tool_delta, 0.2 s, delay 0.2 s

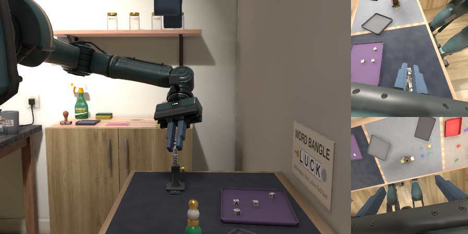R -5 -52 386, 0 100 0, -3 0 -100, 110. L -2 190 866, -10 69 -72, -92 22 34, 12. Base. Camera 1008, 0 14 99, 100 0 0

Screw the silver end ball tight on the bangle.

R500500500 L500500500501500501515 B500500500
